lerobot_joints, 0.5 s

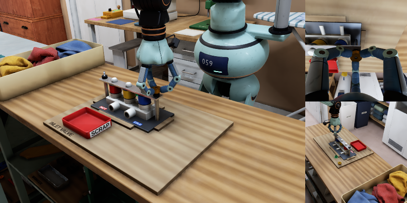R joints -13 42 74 -2 56 -49, 574 140 110, 0 0 -100, 45 89 0, 19, tips 0 -18 132, 15 9 132, -16 7 132. Torso joints 270. Base. Camera 1068 603 436, -64 -62 -46, -68 73 -4
{"j1.pos": -13.3, "j2.pos": 42.0, "j3.pos": 74.5, "j4.pos": -2.1, "j5.pos": 55.7, "j6.pos": -49.1, "grip.pos": 14, "thumb_x.pos": 0.0, "thumb_y.pos": -18.1, "thumb_z.pos": 131.8, "index_x.pos": 14.9, "index_y.pos": 9.3, "index_z.pos": 132.0, "middle_x.pos": -15.9, "middle_y.pos": 7.2, "middle_z.pos": 131.7, "t1.pos": 269.7, "forward.pos": 0.0, "left.pos": 0.0, "turn_left.pos": 0.0}

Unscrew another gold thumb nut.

{"j1.pos": -13.5, "j2.pos": 41.8, "j3.pos": 74.6, "j4.pos": -2.4, "j5.pos": 56.0, "j6.pos": -112.2, "grip.pos": 3, "thumb_x.pos": 0.0, "thumb_y.pos": -9.2, "thumb_z.pos": 125.7, "index_x.pos": 0.7, "index_y.pos": -1.1, "index_z.pos": 121.1, "middle_x.pos": 0.0, "middle_y.pos": 1.4, "middle_z.pos": 120.7, "t1.pos": 269.9, "forward.pos": 0.0, "left.pos": 0.0, "turn_left.pos": 0.0}
